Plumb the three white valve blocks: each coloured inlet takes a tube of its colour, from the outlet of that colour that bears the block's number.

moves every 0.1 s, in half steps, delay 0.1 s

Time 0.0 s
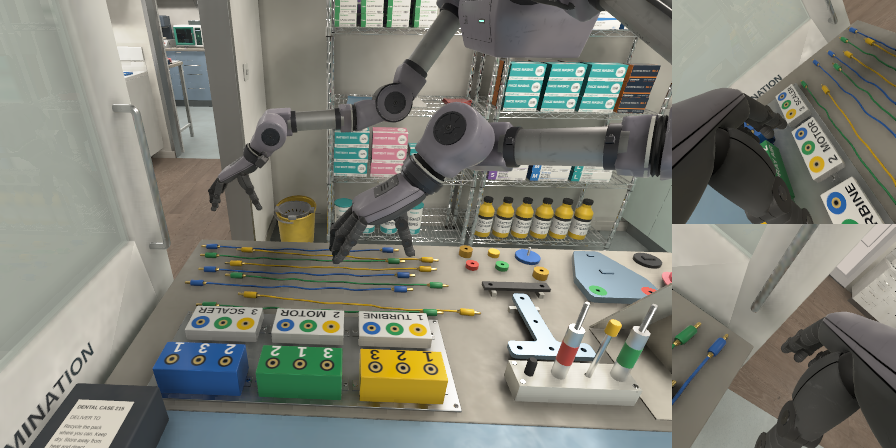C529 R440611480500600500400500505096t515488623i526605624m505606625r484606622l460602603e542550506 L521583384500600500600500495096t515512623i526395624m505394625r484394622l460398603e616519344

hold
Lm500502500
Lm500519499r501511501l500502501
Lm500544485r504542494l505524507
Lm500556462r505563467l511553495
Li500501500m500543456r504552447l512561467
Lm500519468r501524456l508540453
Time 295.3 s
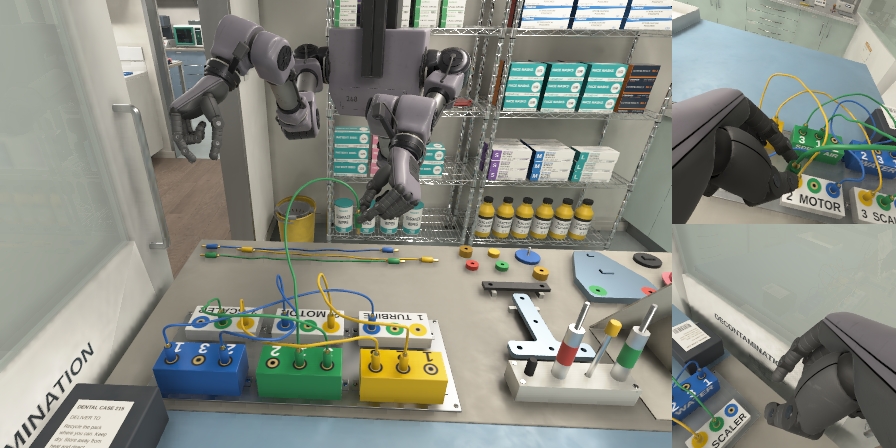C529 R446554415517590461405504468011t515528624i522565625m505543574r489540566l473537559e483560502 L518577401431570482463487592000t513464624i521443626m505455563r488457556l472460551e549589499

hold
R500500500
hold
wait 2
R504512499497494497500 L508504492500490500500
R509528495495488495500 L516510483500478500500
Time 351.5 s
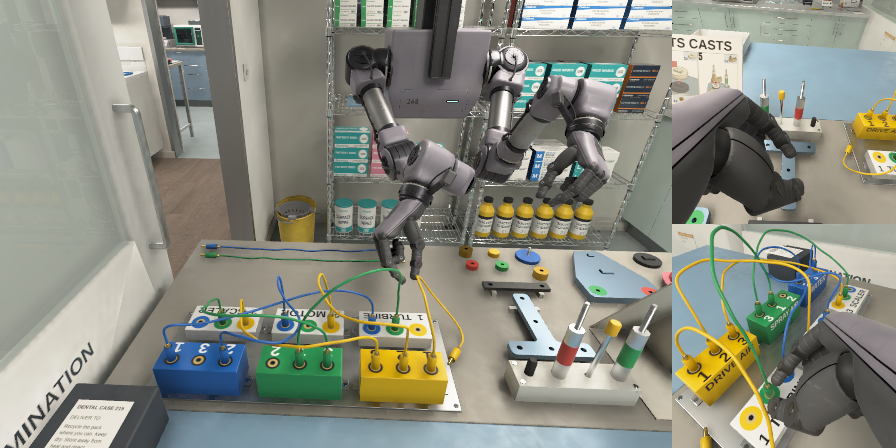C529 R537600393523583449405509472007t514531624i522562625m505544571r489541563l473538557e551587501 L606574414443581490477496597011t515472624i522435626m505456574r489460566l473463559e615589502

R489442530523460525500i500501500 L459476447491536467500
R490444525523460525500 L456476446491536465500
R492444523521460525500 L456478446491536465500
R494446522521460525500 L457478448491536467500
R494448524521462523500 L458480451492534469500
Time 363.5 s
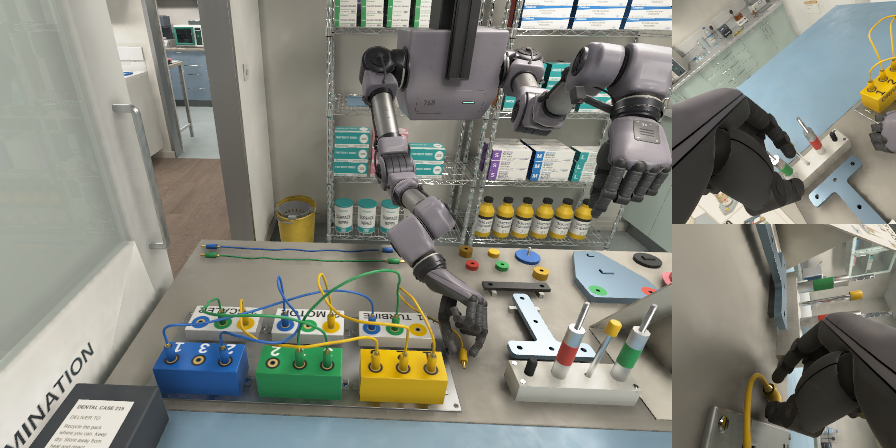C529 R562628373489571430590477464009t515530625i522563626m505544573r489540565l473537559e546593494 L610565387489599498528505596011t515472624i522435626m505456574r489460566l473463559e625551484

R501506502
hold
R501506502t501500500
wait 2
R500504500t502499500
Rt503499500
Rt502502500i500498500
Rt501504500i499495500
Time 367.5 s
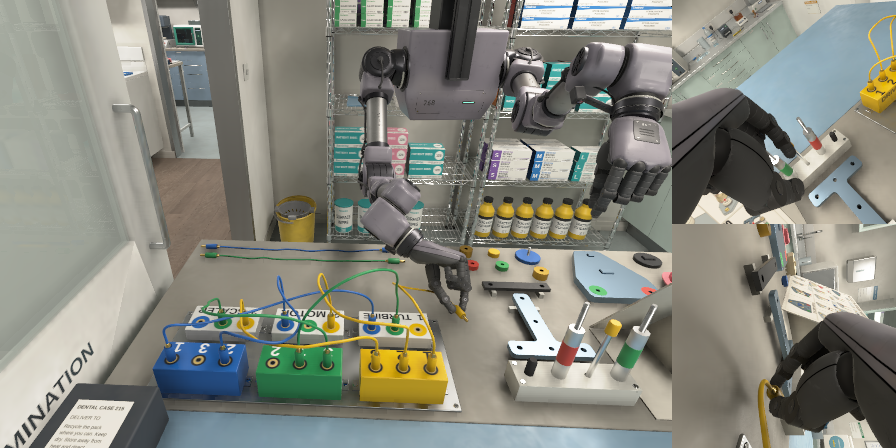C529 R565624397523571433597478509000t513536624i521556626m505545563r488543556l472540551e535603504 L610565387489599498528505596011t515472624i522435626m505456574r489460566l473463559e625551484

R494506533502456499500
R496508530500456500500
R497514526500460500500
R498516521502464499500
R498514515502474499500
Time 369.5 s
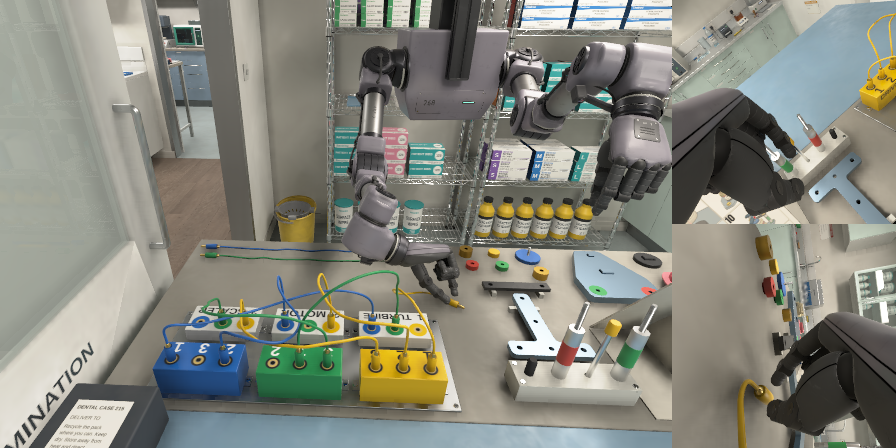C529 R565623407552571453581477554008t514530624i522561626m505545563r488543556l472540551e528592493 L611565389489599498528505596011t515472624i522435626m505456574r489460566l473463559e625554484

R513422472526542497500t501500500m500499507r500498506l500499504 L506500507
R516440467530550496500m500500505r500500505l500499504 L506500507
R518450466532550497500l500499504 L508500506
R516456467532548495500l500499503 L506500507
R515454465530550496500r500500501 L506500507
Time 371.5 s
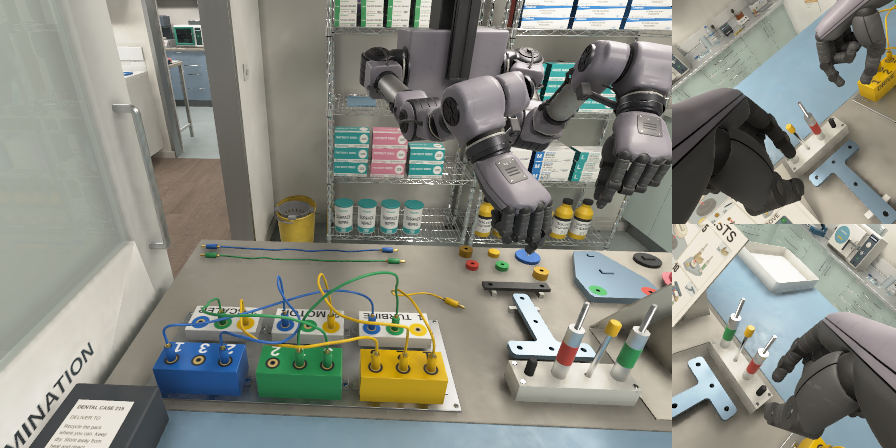C529 R576576378512599500541495409011t515528624i522565626m505543574r489540566l473538559e556553476 L617565395489599498528505596011t515472624i522435626m505456574r489460566l473463559e626562486

hold
R500500500500502500500 B499499499
B495494494
R498500501500500500500 B487484484
B477472471
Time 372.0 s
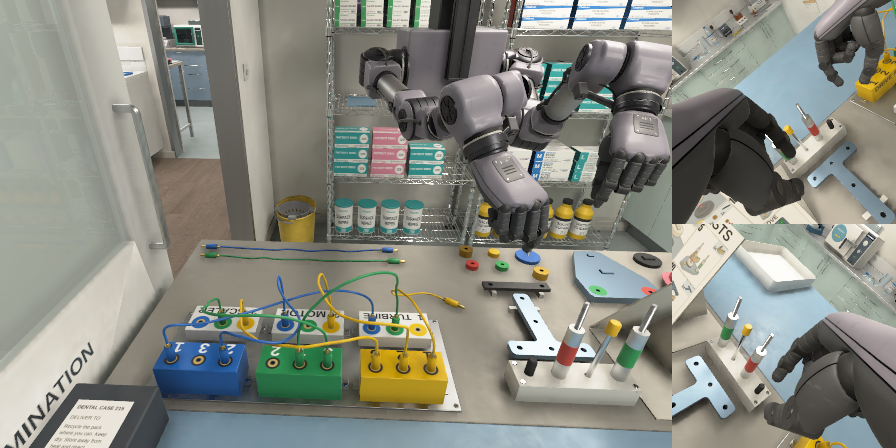C529 R573576379512599500539495408011t515528624i522565626m505543574r489540566l473538559e555553477 L614564396489599498529505596011t515472624i522435626m505456574r489460566l473463559e625561486

B468463461
B462456454
B459453451
B459453451
B462456454
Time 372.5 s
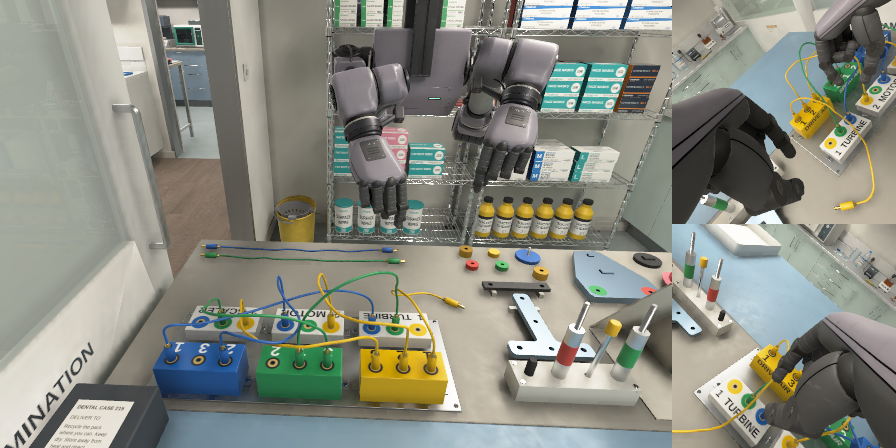C529 R523576401511599498526495403011t515528624i522565626m505543574r489540566l473538559e523553498 L566565412489599500543505590011t515472624i522435626m505456574r489460566l473463559e594561498

B468462461
B477472471
B486484482
hold
hold
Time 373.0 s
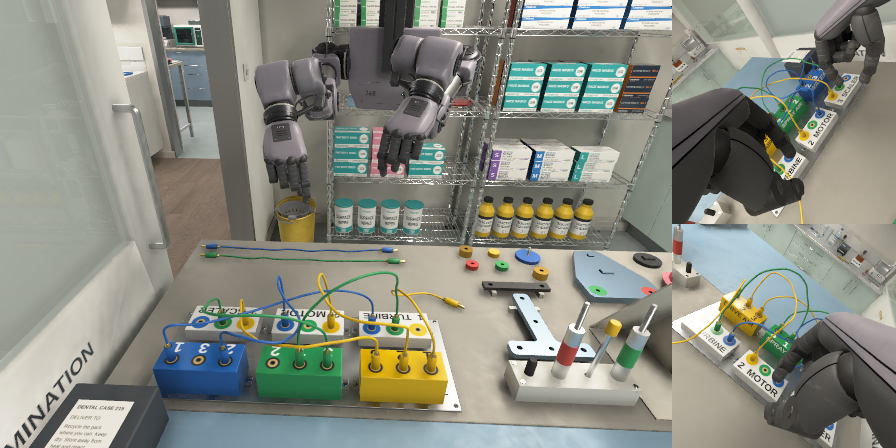C529 R488576422511599497515495401011t515528624i522565626m505543574r489540566l473538559e496553521 L532565428489599501553505585011t515472624i522435626m505456574r489460566l473463559e567561512

hold
hold
hold
hold
hold
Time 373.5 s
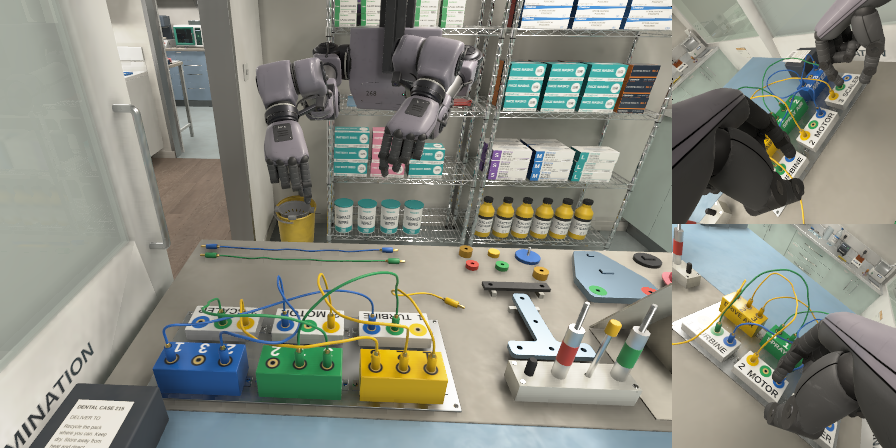C529 R490576421511599497515495401011t515528624i522565626m505543574r489540566l473538559e496553521 L533565427489599501553505585011t515472624i522435626m505456574r489460566l473463559e567561512

L511518493497498497500
L523540485494496491500
L537568477488494487500
L545584473483494484500
L551596467483492482500
L553596467482492480500
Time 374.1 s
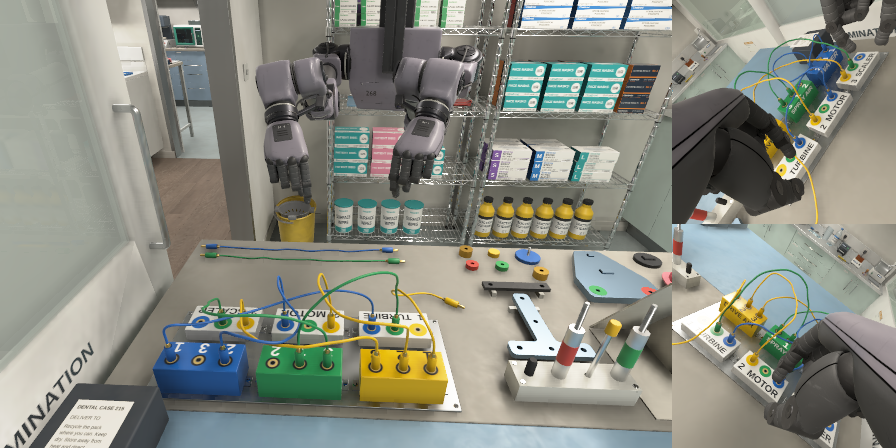C529 R489576421511599497515495401011t515528624i522565626m505543574r489540566l473538559e496553521 L540576423497600494550507586011t515472624i522435626m505456574r489460566l473463559e568569515

L553594467482492480500
L551594467482492480500
L551596467482492480500
L549592468483492482500
L550592470483492482500
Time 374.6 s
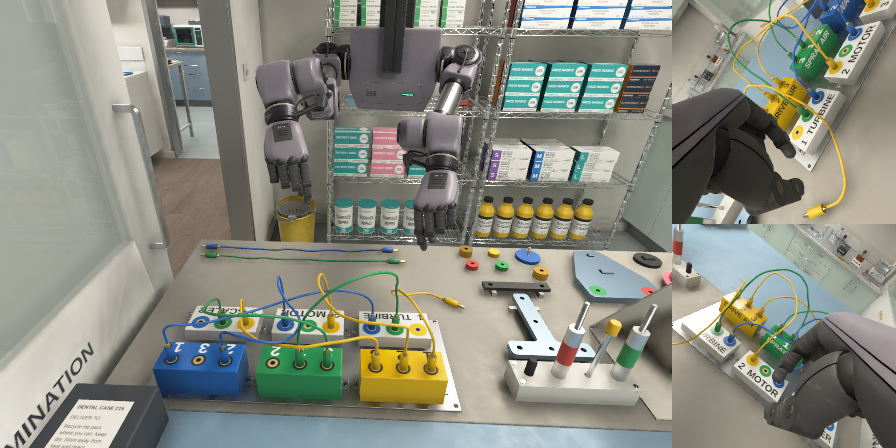C529 R489576421511599497515495401011t515528624i522565626m505543574r489540566l473538559e496553521 L554600414515597479546512588011t515472624i522435626m505456574r489460566l473463559e573581519

L546586471483494484500
L535564478486496487500
L523542485492496492500
L511520493
L503508497
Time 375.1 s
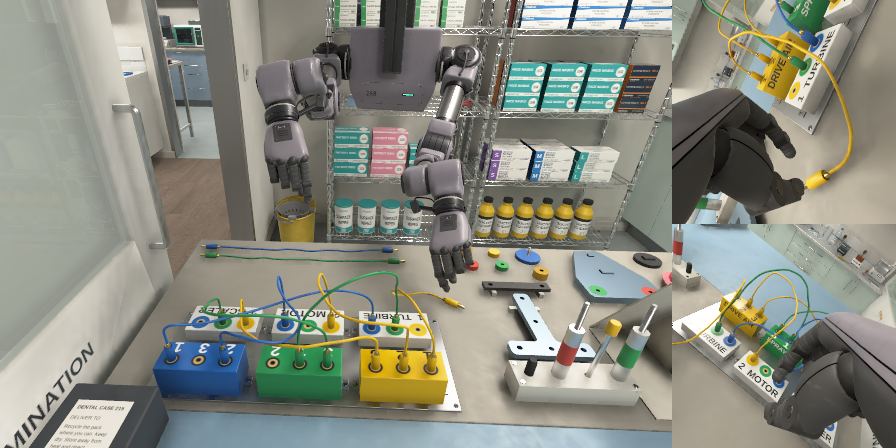C529 R489576421511599497515495401011t515528624i522565626m505543574r489540566l473538559e496553521 L565619408528591470543516589011t515472624i522435626m505456574r489460566l473463559e578587521

hold
hold
L500500500499500498500
hold
L500502500497500497500
L499506502494500493500
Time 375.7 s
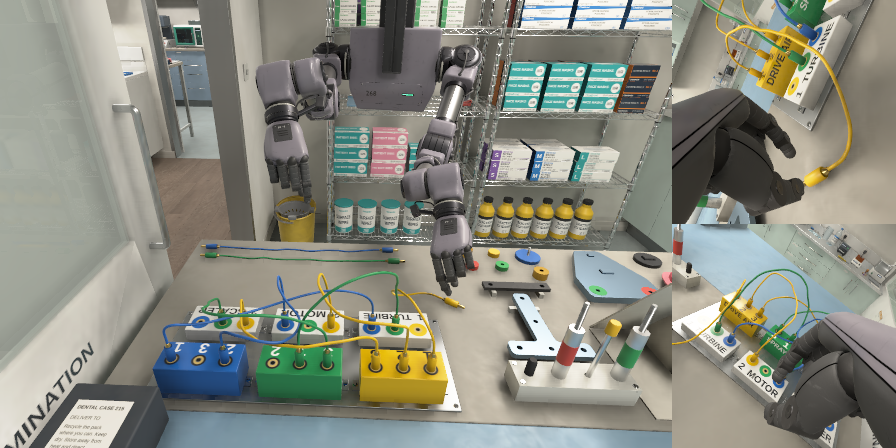C529 R489576421511599497515495401011t515528624i522565626m505543574r489540566l473538559e496553521 L565620407529590469543516589011t515472624i522435626m505456574r489460566l473463559e578587521

L497512503491500488500
L497516503485500481500
L497520503482500478500
L497524505481500476500
L497526505484500478500
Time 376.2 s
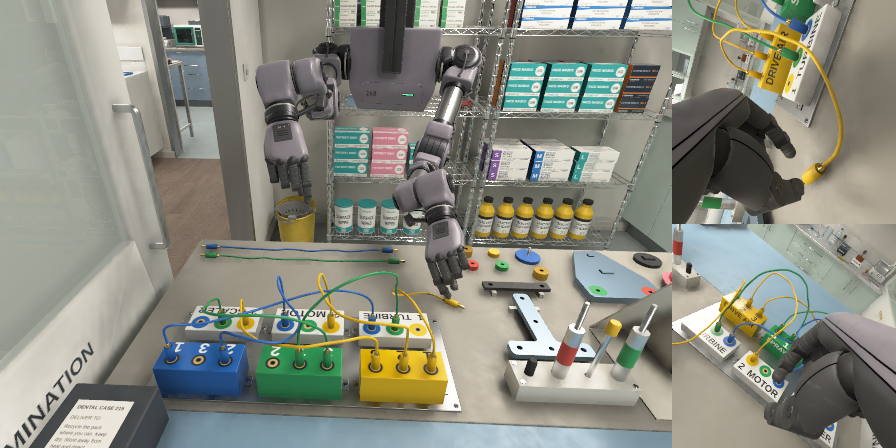C529 R489576421511599497515495401011t515528624i522565626m505543574r489540566l473538559e496553521 L565622407540583460545520587011t515472624i522435626m505456574r489460566l473463559e576590525

L499528502486500481500
L497526503490502486500
L498520501494502493500
L500512500497500497500
Lt501500500
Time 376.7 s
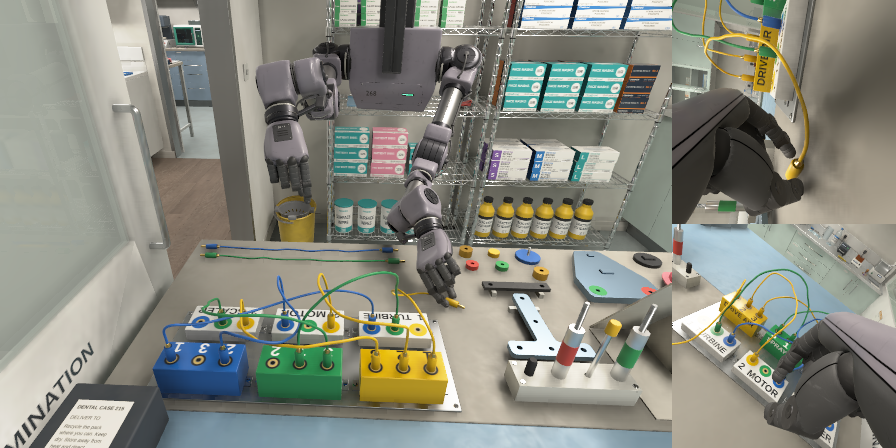C529 R489576421511599497515495401011t515528624i522565626m505543574r489540566l473538559e496553521 L565628408551571452549522585011t514472624i522435626m505456574r489460566l473463559e576593527

L502506501500500500500
hold
Lt503500501
Lt502498501i500503500
Lt502496500i500505500
Lt502494500
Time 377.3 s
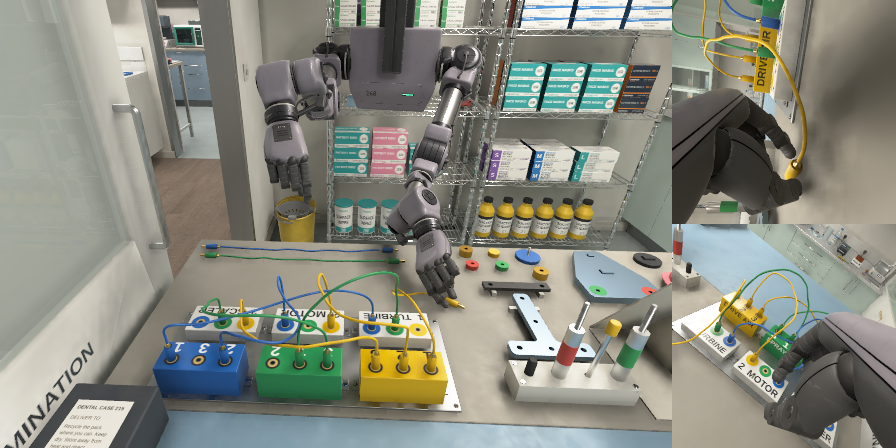C529 R489576421511599497515495401011t515528624i522565626m505543574r489540566l473538559e496553521 L565628408552570452549522584010t513471625i522437626m505456574r489460566l473463559e576593527

Lt502494500i500505500
Lt502495500i500505500
Lt502495500i500505500
Lt502498499i500502499
Lt502494498i499506498m500500499r500500499l500500499
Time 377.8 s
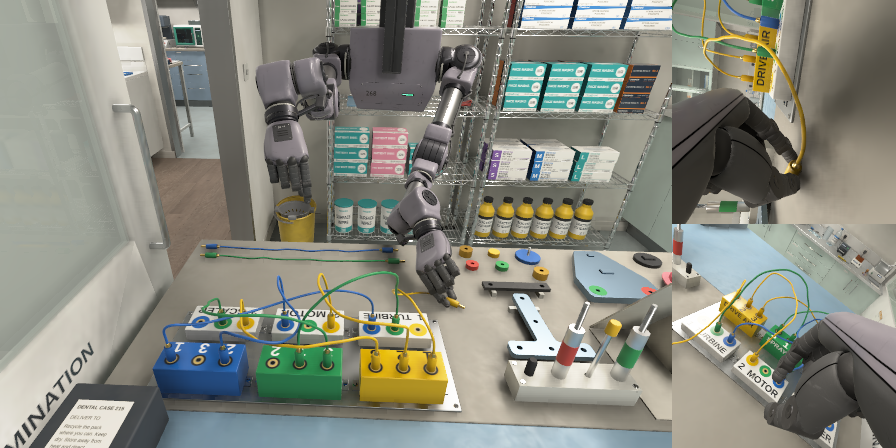C529 R489576421511599497515495401011t515528624i522565626m505543574r489540566l473538559e496553521 L565628408552570451549522584002t513466625i521442626m505456574r489460566l473463559e576593527

Lt502492497i499507497m500500497r500500497l500500497
Li499508497
Lm500500497r500500497
Lm500500497r500500497l500500498
Lm500500497l500500498
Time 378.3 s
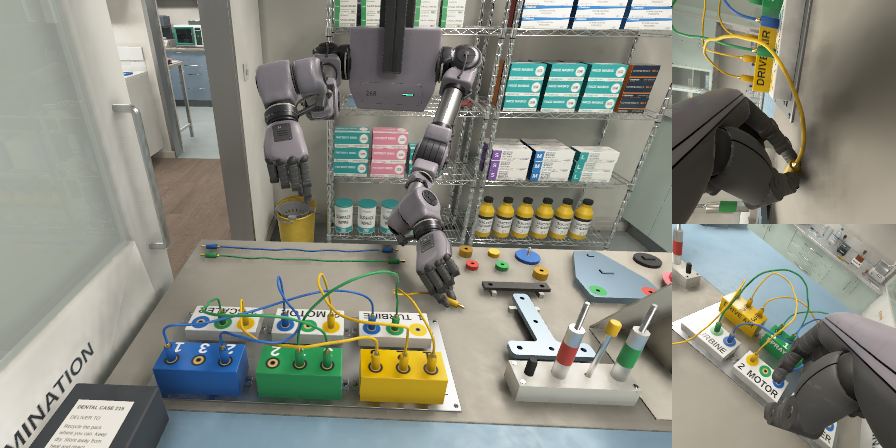C529 R489576421511599497515495401011t515528624i522565626m505543574r489540566l473538559e496553521 L565628408552571451549522584000t513465624i521442626m505456571r489460563l473463556e577593527

Lm500500497r500500497l500500498
hold
L502494501504500505500t503488497i499513495m500500497r500499498l500499499
L502476501510500514500t503482494i498519492m500500497r500499498l500499499
L499454502519498526500t503483495i499517493m500500497l500499498
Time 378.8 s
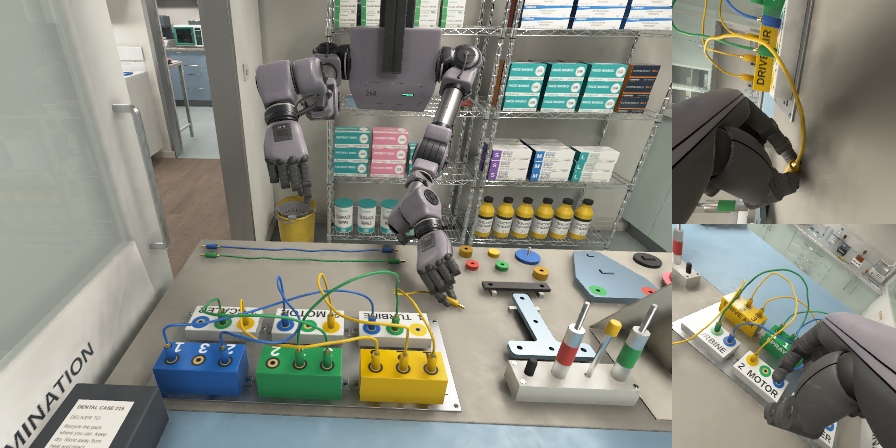C529 R489576421511599497515495401011t515528624i522565626m505543574r489540566l473538559e496553521 L565628408550573453548522585000t513465624i521443625m505456566r488459559l473462554e577593527

L494438502528498536500t503485495i499514494m500499498r500499498
L491428505533498545500t505484494i499516493m500499498l500499498
L492428508534494547500t506482493i499518492
L493432512527484546500t506481493r500499499l500499499
L496432516520472544500l500499499
